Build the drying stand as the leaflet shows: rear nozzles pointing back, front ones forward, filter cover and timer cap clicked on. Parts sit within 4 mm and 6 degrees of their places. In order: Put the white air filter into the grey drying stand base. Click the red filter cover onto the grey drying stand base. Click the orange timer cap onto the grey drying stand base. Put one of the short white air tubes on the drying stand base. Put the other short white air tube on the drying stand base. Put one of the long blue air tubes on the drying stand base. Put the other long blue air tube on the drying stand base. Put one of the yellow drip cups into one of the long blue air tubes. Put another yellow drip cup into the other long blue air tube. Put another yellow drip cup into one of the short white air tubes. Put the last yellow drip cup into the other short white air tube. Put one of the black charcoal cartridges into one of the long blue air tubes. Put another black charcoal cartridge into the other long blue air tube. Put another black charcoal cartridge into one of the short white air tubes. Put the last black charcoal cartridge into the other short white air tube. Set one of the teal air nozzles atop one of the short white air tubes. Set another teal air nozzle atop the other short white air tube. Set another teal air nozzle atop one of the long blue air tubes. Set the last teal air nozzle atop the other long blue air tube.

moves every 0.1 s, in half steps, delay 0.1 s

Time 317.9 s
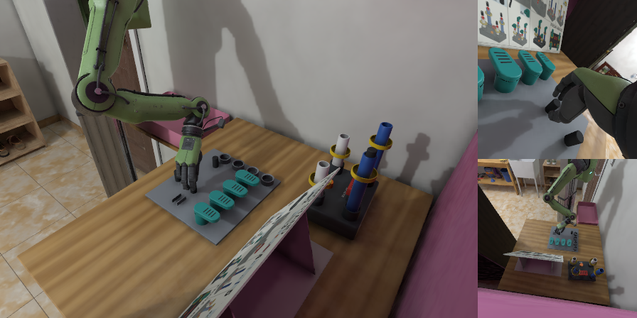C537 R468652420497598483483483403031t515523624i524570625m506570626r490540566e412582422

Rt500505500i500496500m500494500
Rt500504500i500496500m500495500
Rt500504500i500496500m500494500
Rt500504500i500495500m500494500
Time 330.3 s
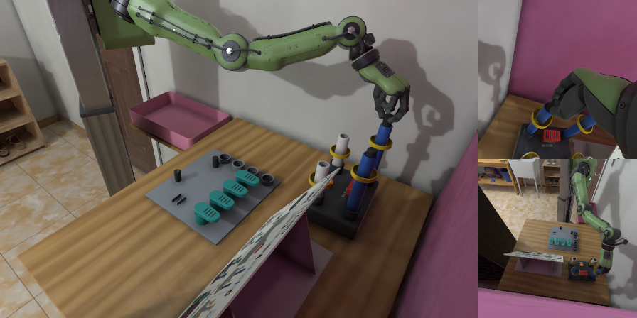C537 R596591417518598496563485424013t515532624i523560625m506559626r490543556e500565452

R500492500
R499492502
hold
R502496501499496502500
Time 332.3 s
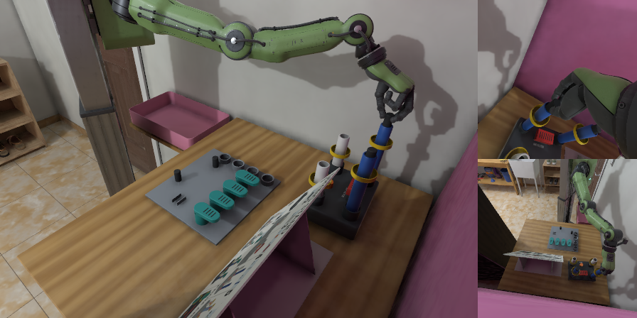C537 R597591418508599492578489438013t515532624i523560625m506559626r490543556e503558454

R498506499504508497500i499490496m500491497
R498506499504514493500
R497506498504518489500
R494506499507520488500
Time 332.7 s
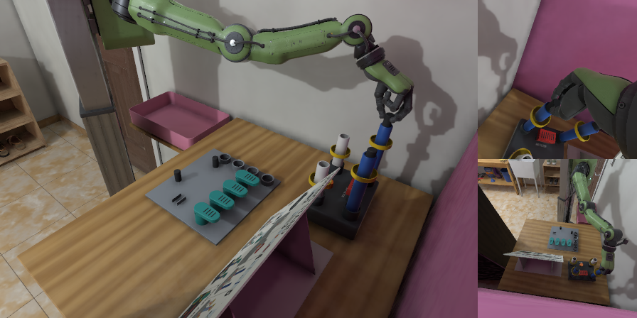C537 R597591418511599494573488433012t515532624i524560625m506559626r490543556e503559454

R494504499506518490500
R496504500505514491500
R498504499503508495500
R500502500502504497500
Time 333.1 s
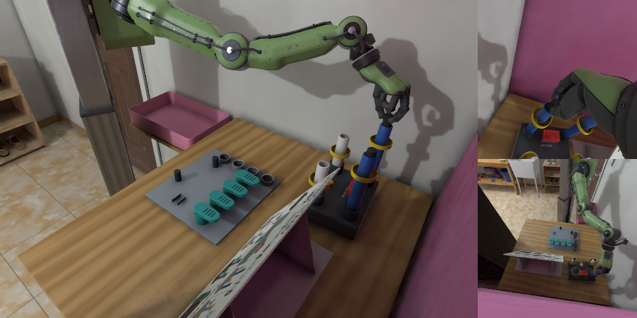C537 R596592417518598496564485425012t514532624i524560625m506560626r490543556e500564452

R500498500
R499496502
R500494500
R500492500
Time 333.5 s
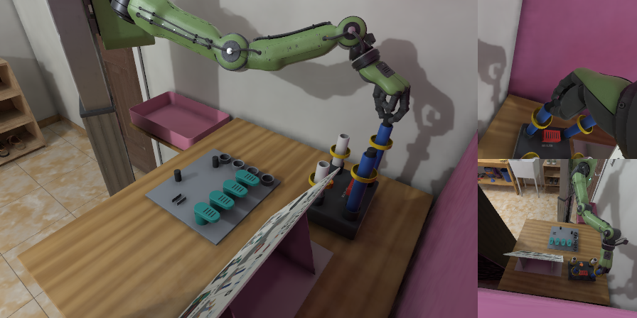C537 R596591417518598496563485424012t514532624i524560625m506559626r490543556e500565452

Rt504518494m499491495
R499496502498496503500
R502498501497492505500
R505498503496486511500
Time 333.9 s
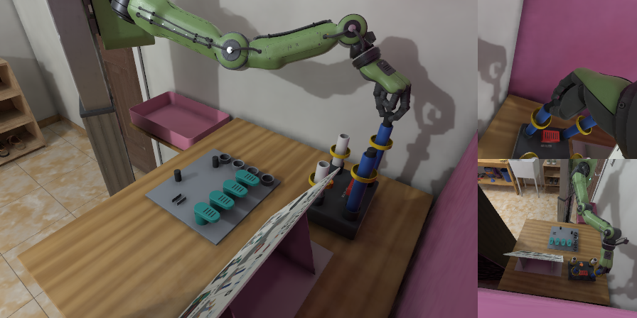C537 R596590417517598496565486425012t516532624i524560625m506559625r490543556e500564452

R505498503495480513500
R505498503493480512500t502518494m500493497
R503500502495484509500
R502500501496488507500
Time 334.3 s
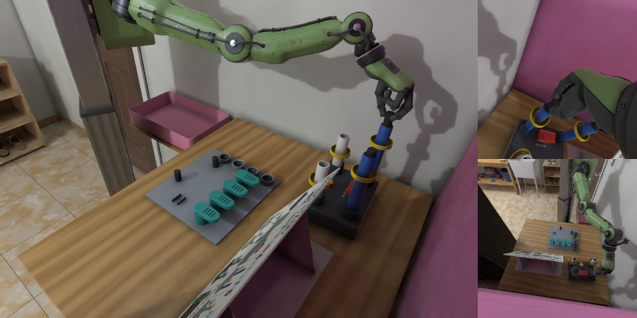C537 R597590418510599494575488435012t516532624i524560625m506558625r490543556e503560453

R502502501
R500506500499496502500
R500510500
R500506500500500500500
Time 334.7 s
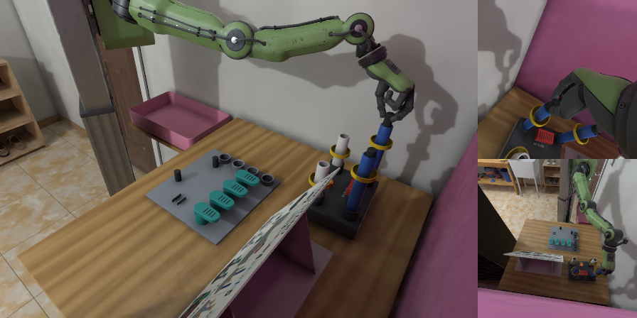C537 R597591418507599493578490438012t516532624i524560625m506558625r490543556e503557454

hold
hold
R500502500
R500506500
R499508502t501518494i497490496
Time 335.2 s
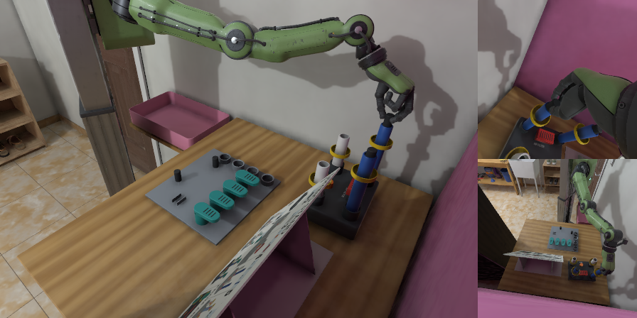C537 R597592418507599493578490438012t516532624i524560625m506558625r490543556e503558454

R499510502
R500510500
R501508498
R501504498
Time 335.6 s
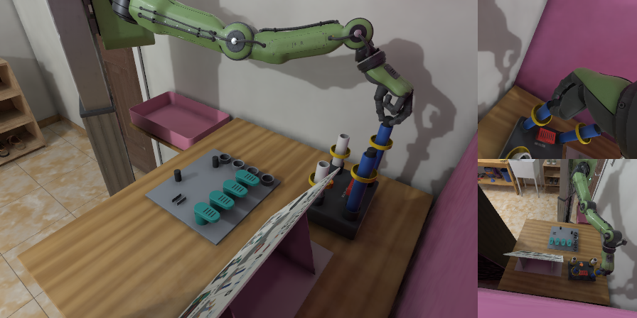C537 R597594418507599493578490438012t516532624i523560625m506559625r490543556e503558454

R503502499
R500502500
R500502500
R500502500
